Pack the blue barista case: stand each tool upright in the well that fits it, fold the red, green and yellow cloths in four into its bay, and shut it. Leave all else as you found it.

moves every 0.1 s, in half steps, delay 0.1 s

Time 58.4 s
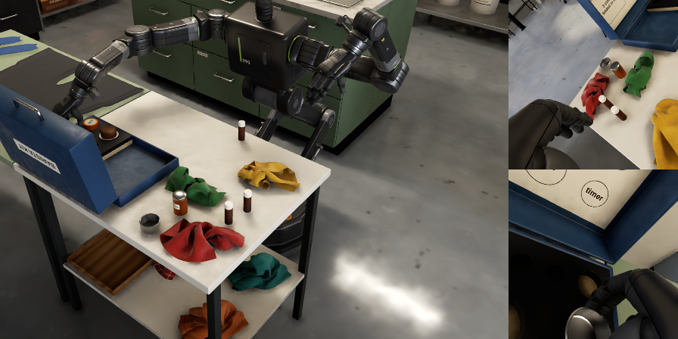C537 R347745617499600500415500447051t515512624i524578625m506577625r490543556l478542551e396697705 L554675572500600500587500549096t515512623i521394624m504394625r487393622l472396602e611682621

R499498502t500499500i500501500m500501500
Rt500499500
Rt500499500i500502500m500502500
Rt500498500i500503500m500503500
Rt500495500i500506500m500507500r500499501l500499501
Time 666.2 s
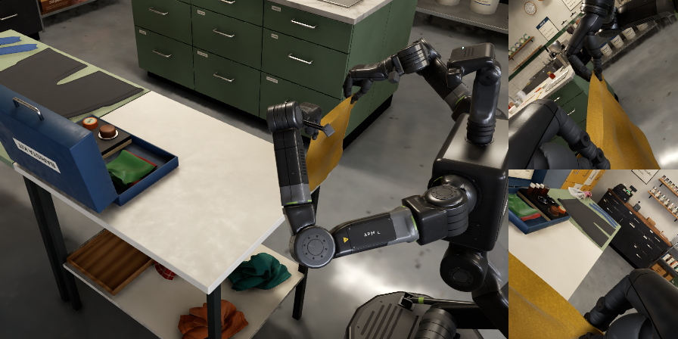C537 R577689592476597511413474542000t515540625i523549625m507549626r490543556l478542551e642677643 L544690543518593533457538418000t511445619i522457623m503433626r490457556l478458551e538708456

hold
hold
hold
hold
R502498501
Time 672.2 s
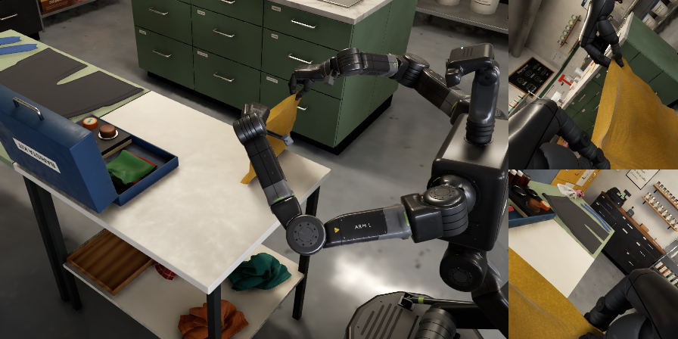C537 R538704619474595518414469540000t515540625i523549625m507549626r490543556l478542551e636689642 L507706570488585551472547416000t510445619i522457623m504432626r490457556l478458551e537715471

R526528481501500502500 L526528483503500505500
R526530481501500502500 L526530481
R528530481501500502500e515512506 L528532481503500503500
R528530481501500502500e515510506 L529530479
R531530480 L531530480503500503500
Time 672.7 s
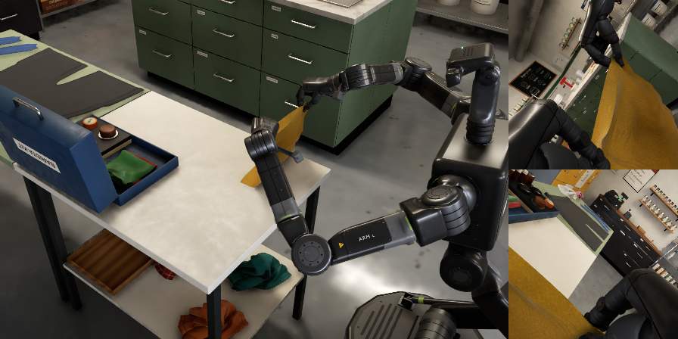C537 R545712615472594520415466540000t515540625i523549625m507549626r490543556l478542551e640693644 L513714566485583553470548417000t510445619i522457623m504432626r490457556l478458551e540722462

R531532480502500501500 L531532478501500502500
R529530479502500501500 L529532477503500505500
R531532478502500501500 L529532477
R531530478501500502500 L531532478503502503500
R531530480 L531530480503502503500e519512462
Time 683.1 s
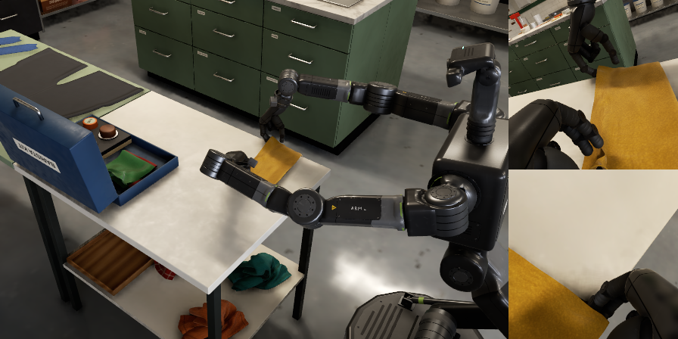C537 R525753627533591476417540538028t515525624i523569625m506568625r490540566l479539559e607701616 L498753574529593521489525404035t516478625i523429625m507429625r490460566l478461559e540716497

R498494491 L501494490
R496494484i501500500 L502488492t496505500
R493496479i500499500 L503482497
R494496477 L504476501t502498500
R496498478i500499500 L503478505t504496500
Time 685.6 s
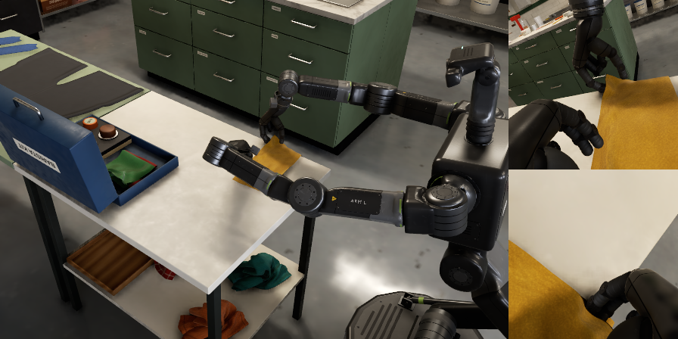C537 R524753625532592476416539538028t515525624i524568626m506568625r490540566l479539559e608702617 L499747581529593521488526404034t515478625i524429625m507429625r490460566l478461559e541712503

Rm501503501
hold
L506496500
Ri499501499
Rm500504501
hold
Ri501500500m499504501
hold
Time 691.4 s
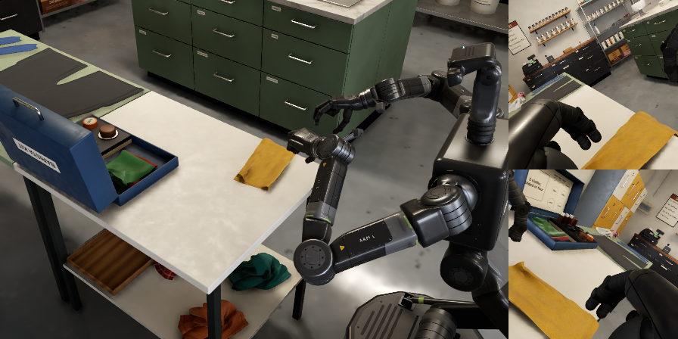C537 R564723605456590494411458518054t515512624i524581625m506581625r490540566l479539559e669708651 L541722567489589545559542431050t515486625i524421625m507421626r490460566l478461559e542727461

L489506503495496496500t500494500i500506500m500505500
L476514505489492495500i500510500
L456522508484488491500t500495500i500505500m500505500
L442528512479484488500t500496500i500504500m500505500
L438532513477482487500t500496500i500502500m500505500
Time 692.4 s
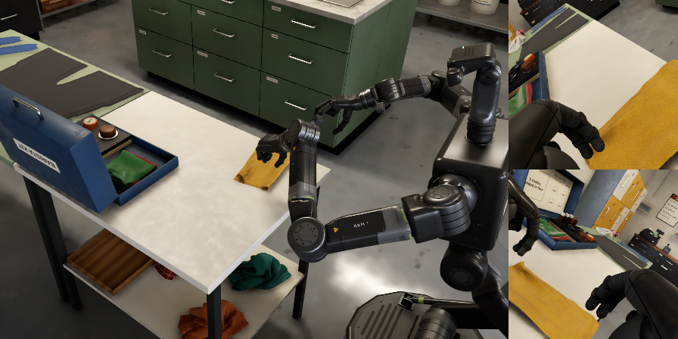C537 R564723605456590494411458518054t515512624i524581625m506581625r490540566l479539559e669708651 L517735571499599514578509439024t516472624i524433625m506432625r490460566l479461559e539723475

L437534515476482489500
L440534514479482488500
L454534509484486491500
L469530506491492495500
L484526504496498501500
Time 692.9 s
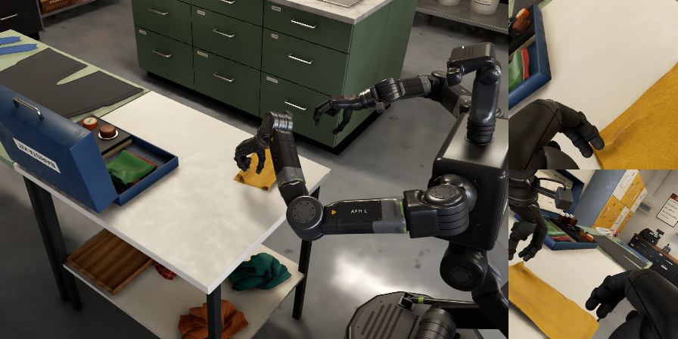C537 R564723606456590494411458518054t515512624i524581625m506581625r490540566l479539559e669708651 L503745574509599496586490450030t515475624i524431626m506431625r490460566l479461560e539718490

L493522502
L495518503
L493516502
L491512504
L491512502
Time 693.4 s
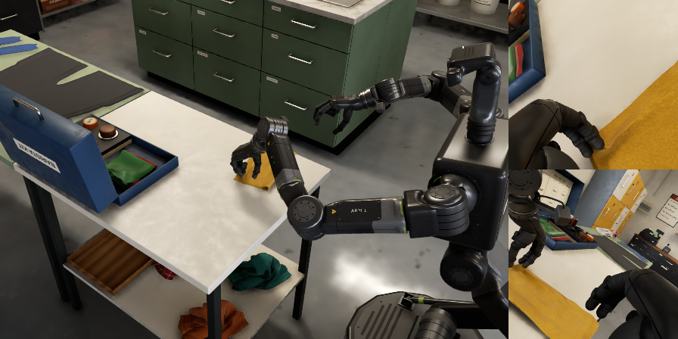C537 R564723606456590494411458518054t515512624i524581625m506581625r490540566l479539559e669708651 L501751575508599494586490451030t515475624i524431626m506431625r490460566l479461560e540720492

L493510502e499496504
L494508500
L496504501
L498504499
hold
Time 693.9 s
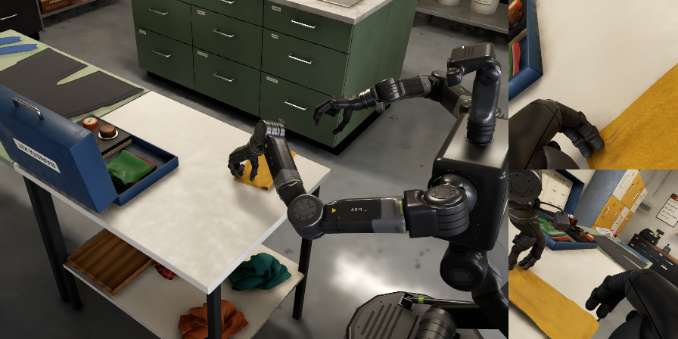C537 R564723606456590494411458518054t515512624i524581625m506581625r490540566l479539559e669708651 L499753576508599495586490451030t515475624i524431626m506431625r490460566l479461560e540720492

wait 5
L499498498i500500499
hold
hold
hold
L503490497t500503500i500497501m500496501
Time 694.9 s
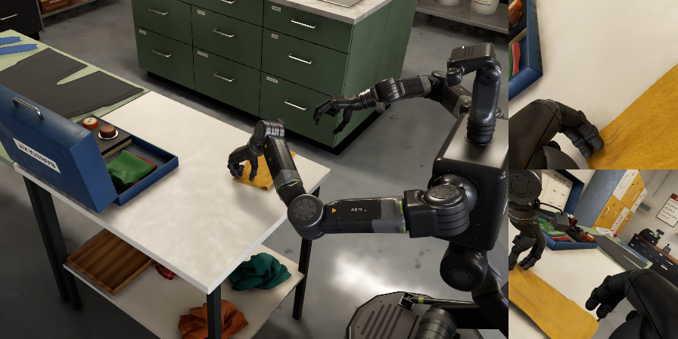C537 R564723606456590494411458518054t515512624i524581625m506581625r490540566l479539559e669708651 L498753576508600495586490451030t515475624i524431625m506431625r490460566l479461560e540720492

L503482497t500507500i500493501m500491500
L503470497
L507464496502500501500m500496500
L528458491509506505500m501500500
L550456485518512509500m500501500
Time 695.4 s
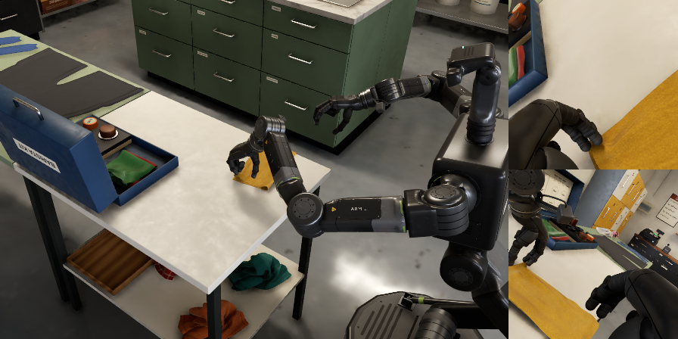C537 R564723606456590494411458518054t515512624i524581625m506581625r490540566l479539559e669708651 L499749575508600495586490451043t515482624i524424626m506423625r490460566l479461560e540718492

L566456480523518513500
L573456479527520514500
L576458481527520514500
L576458481528518512500
L574458482526520512500e506514443
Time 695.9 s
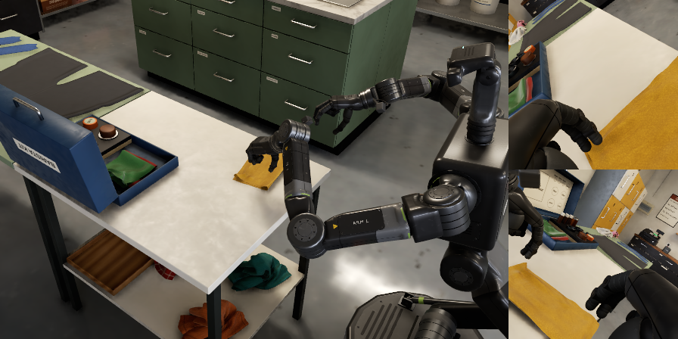C537 R564723605456590494411458518054t515512624i524581625m506581625r490540566l479539559e669708651 L514738572497599514578511439044t515482624i524424626m506423625r490460566l479461560e540723477

L572458481525520514500e505510445
L572458481525520514500
L570460481525518514500
L559466484522514511500
L543476489517512507500
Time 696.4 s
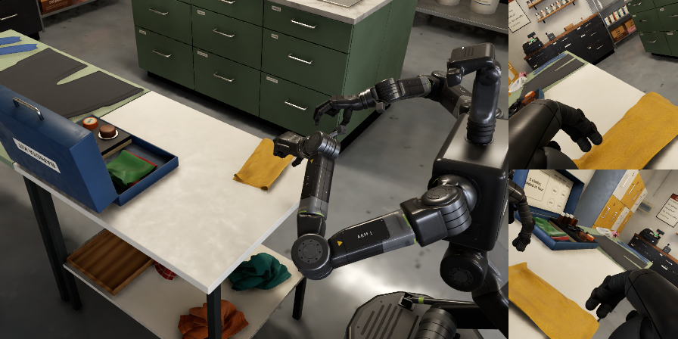C537 R564723605456590494411458518054t515512624i524581625m506581625r490540566l479539559e669708651 L533727569490592538564535432044t515482624i524424626m506423625r490460566l479461560e542727464

L523486494
hold
L501498498500500500500
hold
hold
B500499501
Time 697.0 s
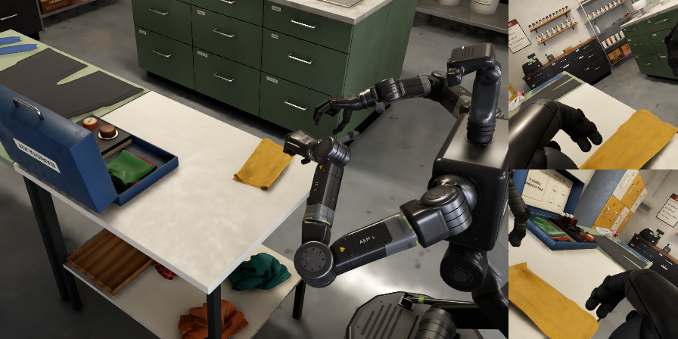C537 R564723605456590494411458518054t515512624i524581625m506581625r490540566l479539559e668708651 L538724568489589545559542432044t515482624i524424626m506423625r490460566l479461560e543728460

B500496504
B500491508
B500486512
B500481516
B501476520
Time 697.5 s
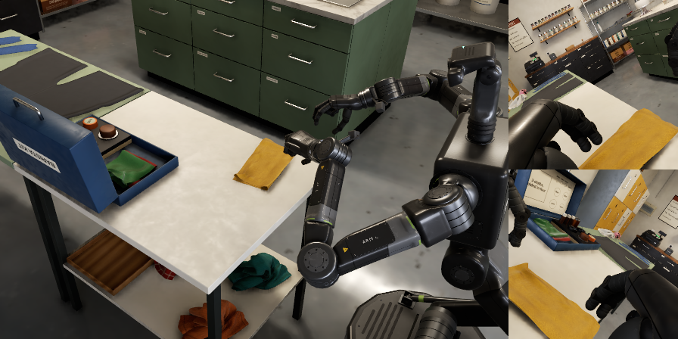C537 R564723606457590493411458516054t515512624i524581625m506581625r490540566l479539559e667708654 L539724567488589545561542433044t515482624i524424626m506423625r490460566l479461560e546728461

B501471524
B501467528
B501463532
B502459536
B502455540
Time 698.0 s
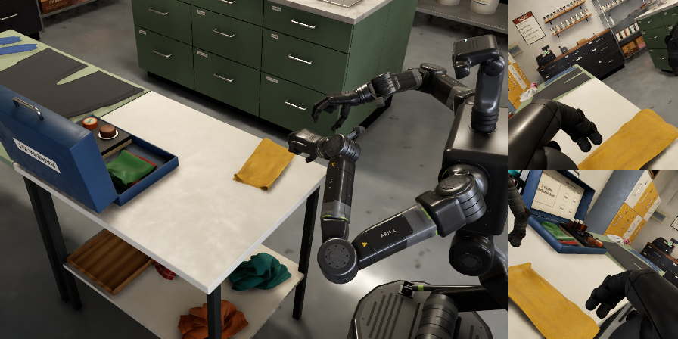C537 R563723611457590489410458508054t515512624i524581625m506581625r490540566l479539559e662708668 L542724570484589543567542439044t515482624i524424626m506423625r490460566l479461560e558728464

B502451543
B502447546
B503443548
B503441551
B503437555
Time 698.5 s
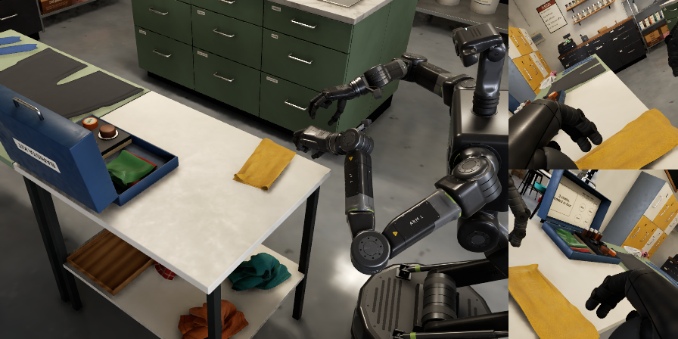C537 R561723618460590483409458494054t515512624i524581625m506581625r490540566l479539559e650708690 L546724575477589540576542450044t515482624i524424626m506423625r490460566l479461560e579728472

B504435557
B504433558
B504430560
B504428562
B505426564
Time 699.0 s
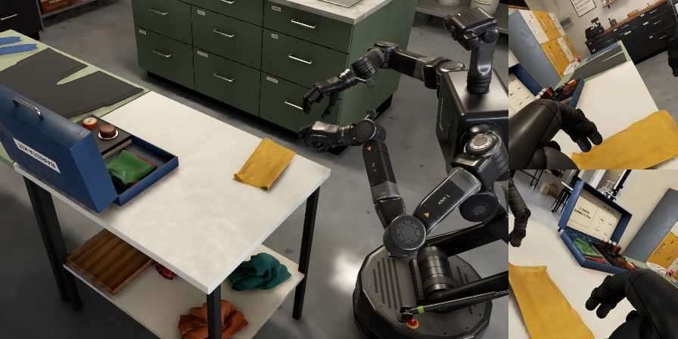C537 R557723627464590475413458475054t515512624i524581625m506581625r490540566l479539559e628708715 L551724581470589535584542466044t515482624i524424626m506423625r490460566l479461560e604729488

B505427564
B505425565
B505425565
B505423566
B505423567
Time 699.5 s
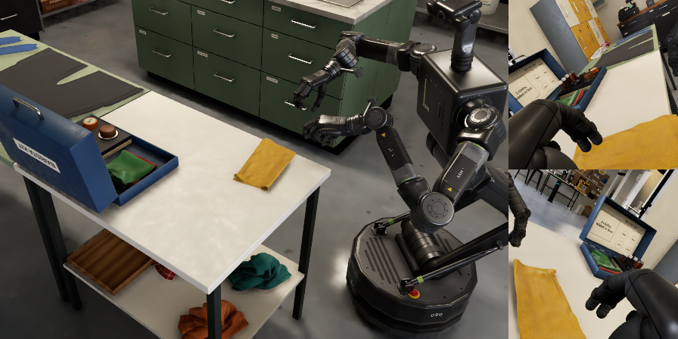C537 R549723635471590467421458456054t515512624i524581625m506581625r490540566l479539559e598708738 L554724590462589527590542487044t515482624i524424626m506423625r490460566l479461560e628729512

B505424566
B505425566
B505426565
B504426564
B504428562
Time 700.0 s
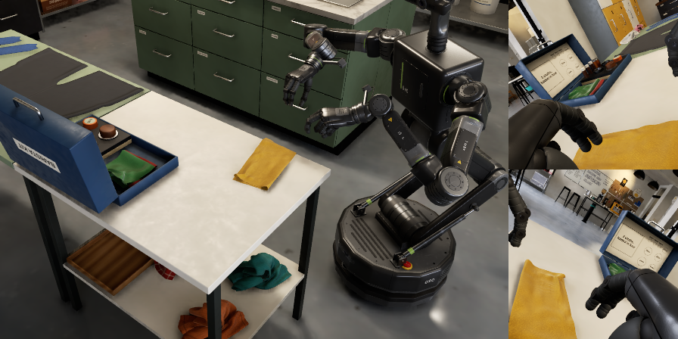C537 R540723642479590461434458438054t515512624i524581625m506581625r490540566l479539559e563708754 L556724599457589517590542509044t515482624i524424626m506423625r490460566l479461560e646729541

B504431560
B504434558
B504436556
L502498499 B503438553
B503441551
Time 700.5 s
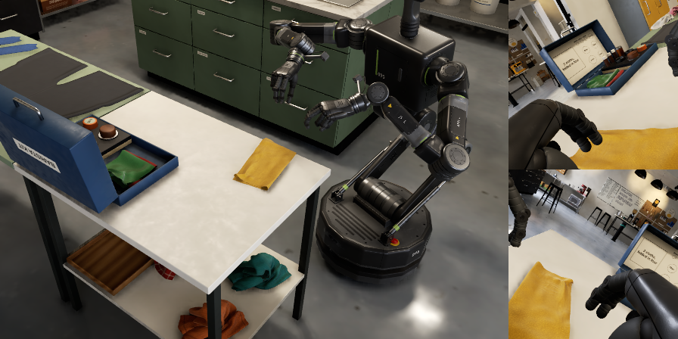C537 R530723646488590458449458425054t515512624i524581625m506581625r490540566l479539559e529708760 L555724608454589507586542528044t515482624i524424626m506423625r490460566l479461560e656729570

B503444549
B503448545
B502451542
B501455539
B501459536
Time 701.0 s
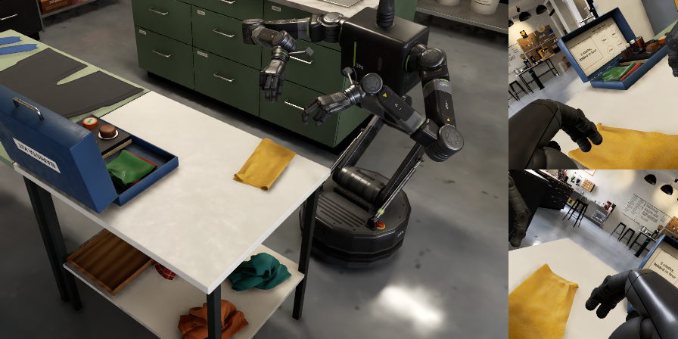C537 R522723648496590456462458417054t515512624i524581625m506581625r490540566l479539559e501708760 L553724615454589499580542542044t515482624i524424626m506423625r490460566l479461560e659728595

B501464531
B501468528
B501472524
B501477520
B500482516
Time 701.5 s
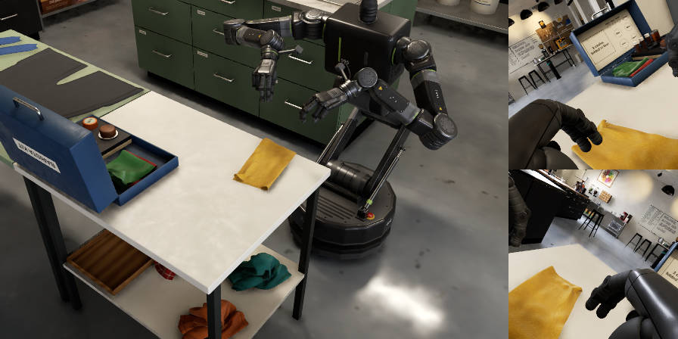C537 R517723649501590456472458414054t515512624i524581625m506581625r490540566l479539559e484708757 L551724619454589494575542551044t515482624i524424626m506423625r490460566l479461560e659728611

B500487512
B500491507
hold
hold
hold
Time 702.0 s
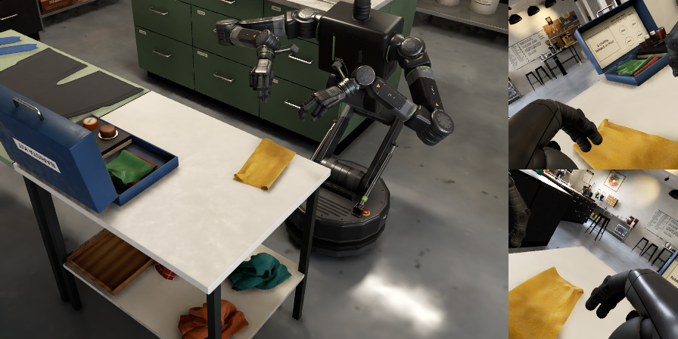C537 R515723649503590456475458413054t515512624i524581625m506581625r490540566l479539559e478708756 L550724620454589492573542554044t515482624i524424626m506423625r490460566l479461560e658728616

hold
hold
hold
R503504503494498500500t500499500i500501500m500501500 L496510507496498505500t500505500i500495500m500496500
R505512504487494500500 L492524512493494510500t500509500i500491500m500491500
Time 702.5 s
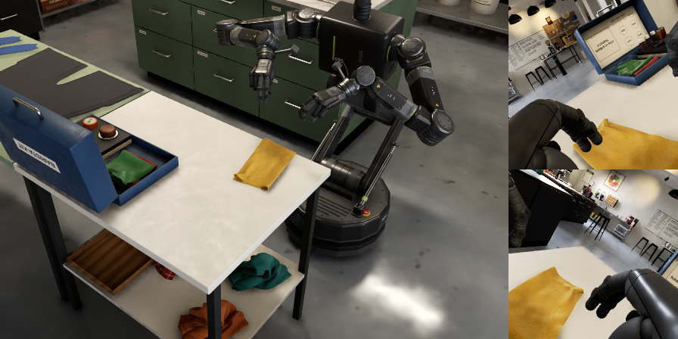C537 R515723649502590456475458413054t515512624i524581625m506581625r490540566l479539559e478708756 L551724620454589493573542554044t515482624i524424626m506423625r490460566l479461560e658728616

R507524506481488501500 L488542521487492517500
R510528507477486502500 L482550526483488524500
R510532507474486503500 L479558529480488525500
R510534507472484502500 L479560529480488525500
R510534507473484500500 L480558527480488525500
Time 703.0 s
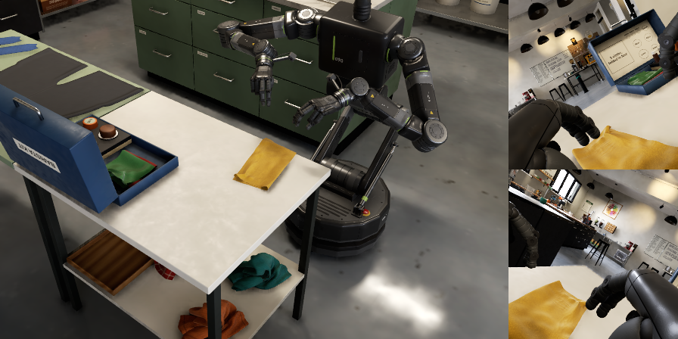C537 R517728649506581442483444419055t515511624i524582625m506582625r490540566l479539559e479714765 L546735624442579479561559553061t515491624i524415626m506415625r490460566l479461560e658743624

R510534507473484500500 L480558525480486525500e501578575
R512532503479488500500 L482552518484490520500e502558563
R511530499487492500500 L488546507490494514500e503540549
R510524493494496500500 L493540496494496507500e506524531
R511522491 L495538490497498503500e505512518
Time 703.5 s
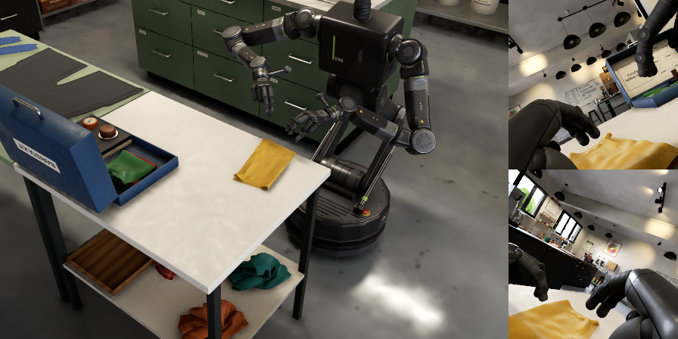C537 R519737650514569429492429430055t515511624i524582625m506582625r490540566l479539559e484725773 L541748629432563463544576548061t515491624i524415626m506415625r490460566l479461560e658760641

R510520493 L495536488
R510520493 L495536488
R509518492 L496528486
R507516492 L494522486
R506514493 L492514483
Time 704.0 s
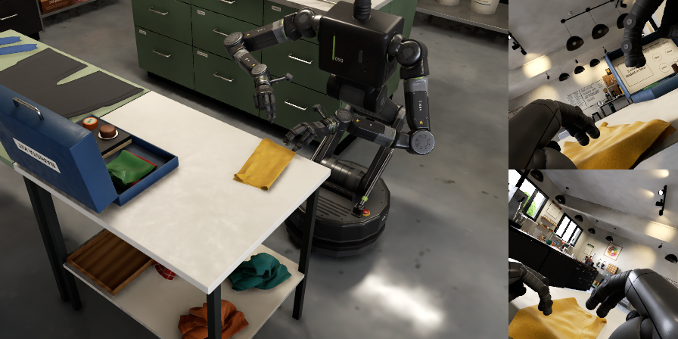C537 R521743647514568428493428431055t515511624i524582625m506582625r490540566l479539559e486731771 L539758626431562462543577548061t515491624i524415626m506415625r490460566l479461560e660763645

R506510495 L493508481
R506508495 L493502481
R505506497 L495500482
R505506497 L494496484
L494496484
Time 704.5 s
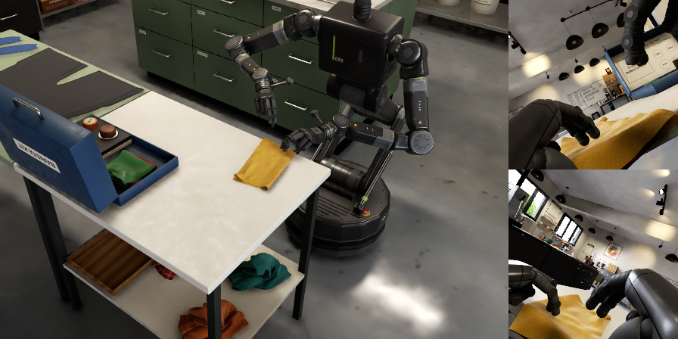C537 R522746646514568428493428431055t515511624i524582625m506582625r490540566l479539559e488734770 L536761621431562462543577548061t515491624i524415626m506415625r490460566l479461560e658763644

R502502499 L496496486
L498496491
hold
hold
hold
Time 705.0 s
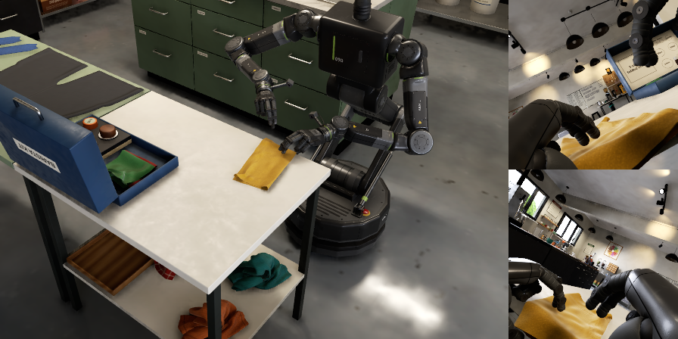C537 R522747645514568428493428431055t515511624i524582625m506582625r490540566l479539559e488735770 L535760618431562462543577548061t515491624i524415626m506415625r490460566l479461560e657762643

L502498501
hold
R504498499
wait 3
L499496498e496494491
L498496493
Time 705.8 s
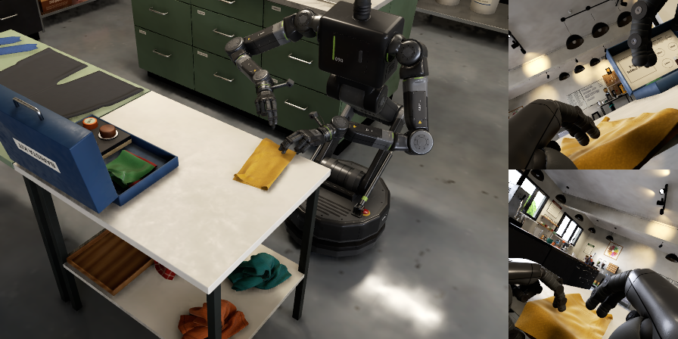C537 R523747645514568428493428431055t515511624i524582625m506582625r490540566l479539559e488735769 L535760618431562462543577548061t515491624i524415626m506415625r490460566l479461560e657762643

L498496493
L501498498
hold
hold
L504494501t500493500i500504500m500505500
L503492503
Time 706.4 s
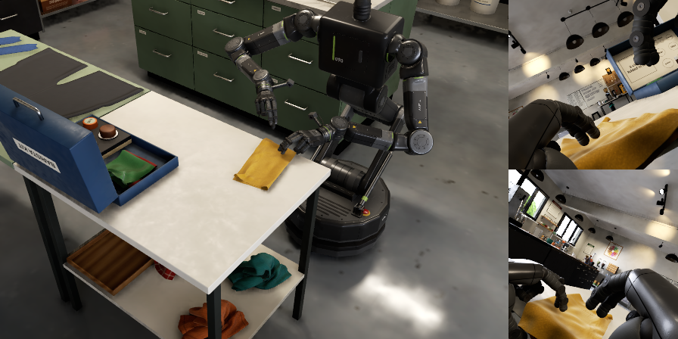C537 R523747645514568428493428431055t515511624i524582625m506582625r490540566l479539559e488735769 L535760617431562462543577548061t515491624i524415626m506415625r490460566l479461560e657761641

L505490504i500504500m500505500
L505490504t500496500i500505500m500505500
L505490504t500496500i500505500m500505500
L505492504i500505500m500505500
L505492504t500496500i500506500m500505500
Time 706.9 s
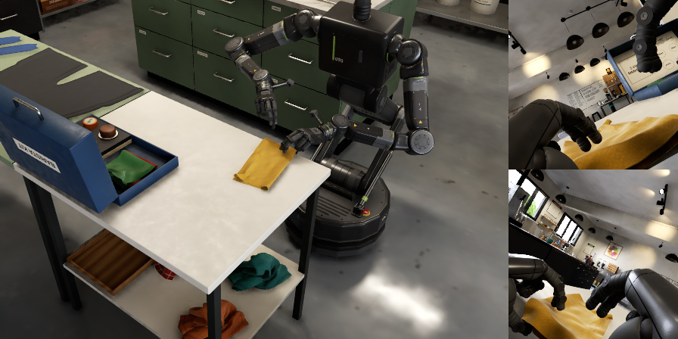C537 R523747645514568428493428431055t515511624i524582625m506582625r490540566l479539559e488735769 L535758618431562462543577548044t515482625i524423626m506424625r490460566l479461560e657761641

L505492504t500496500i500506500m500505500
L503492503t500496500i500506500m500505500
L503492503t500495500i500506500m500505500
L505492504t500495500i500506500m500505500
L505492504t500495500i500506500m500505500
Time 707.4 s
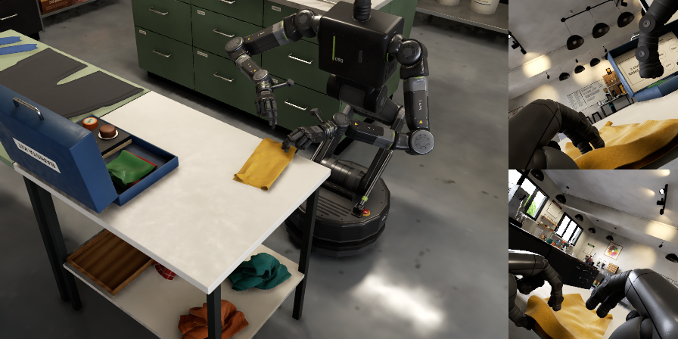C537 R523747645514568428493428431055t515511624i524582625m506582625r490540566l479539559e488735769 L536757618431562462543577548030t515477625i524433626m506431625r490460566l479461560e657760641

L505492504t500495500i500506500m500505500
L505492506t500494500i500506500m500505500
L505492506t500494500i500506500m500505500
L505494506t500494500i500507500m500505500
L507494504t500494500i500507500m500505500
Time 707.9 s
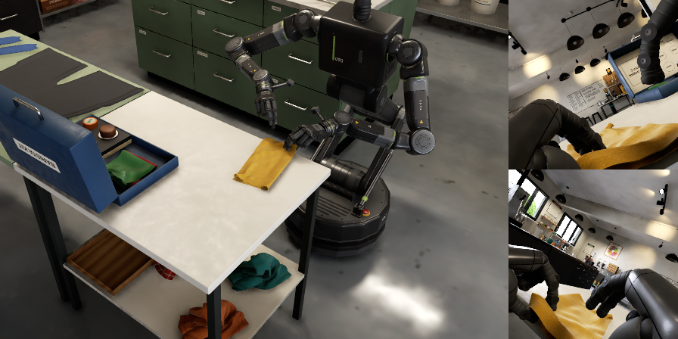C537 R523747645514568428493428431055t515511624i524582625m506582625r490540566l479539559e488735769 L537755619431562462543577548013t515469625i524442626m506439626r490460566l479461560e658760641

L507494504t500494500i500507500m500506500
L507492504t500494500i500507499m500506500
L505492506t500493499i500506498m500506499
L505494506t500492499m500506499
L505494506t500496499i499502500m500506500
